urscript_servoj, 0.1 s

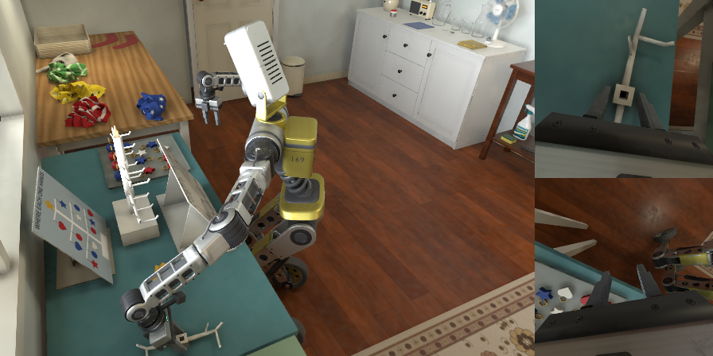R joints 79 75 -68 117 94 -107 -34, 351 -345 170, -9 -5 -99, -97 25 7, 45. L joints 84 86 -114 50 -76 91 -13, 204 666 23, -38 -18 -91, -43 90 0, 46. Torso joints 296. Base. Camera -92 1265 1026, 9 -81 -58, -99 -13 2
servoj([1.3828, 1.3130, -1.1913, 2.0368, 1.6359, -1.8680, -0.5938]) # right
rq_move(150) # right
servoj([1.4595, 1.4966, -1.9843, 0.8730, -1.3273, 1.5947, -0.2273]) # left
rq_move(148) # left
set_torso([0.296])
set_base([0.000, 0.000, 0.0000])

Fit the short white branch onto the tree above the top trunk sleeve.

servoj([1.4560, 1.5015, -1.9852, 0.8839, -1.3256, 1.5874, -0.2218]) # left
set_base([0.000, 0.000, -0.0001])
